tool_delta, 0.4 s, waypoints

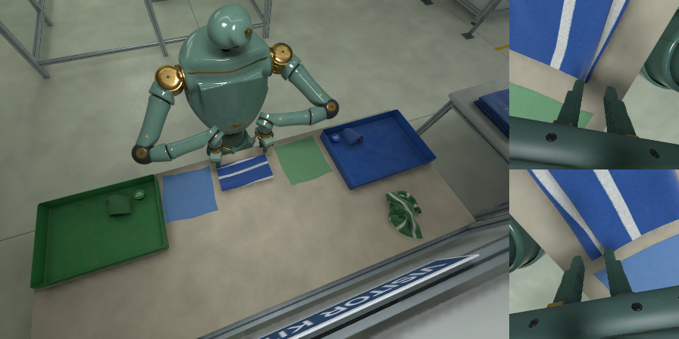R -140 1028 566, 1 100 -6, -2 -6 -100, 27. L 86 1027 655, 1 100 -5, -48 5 88, 27. Base. Camera 1094, 4 89 46, 100 -4 0

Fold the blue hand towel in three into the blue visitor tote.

R501507501505502533500 L502489501495502467500
